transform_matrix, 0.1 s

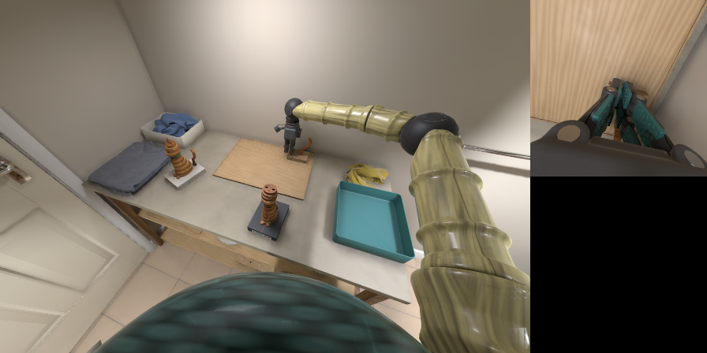R 903 -71 62, 0 0 -100, 97 -26 0, 5. Base. Head 4 46. Camera 131 5 657, 69 5 -73, 7 -100 0
matrix: 0.262 0.965 -0.001 0.903 0.965 -0.262 -0.002 -0.071 -0.002 0.000 -1.000 0.062; gripper: 0.005
base: 0.000 0.000 0.000
head: 0.071 0.811

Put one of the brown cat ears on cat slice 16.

matrix: 0.261 0.965 -0.001 0.901 0.965 -0.261 -0.002 -0.070 -0.002 0.000 -1.000 0.096; gripper: 0.000
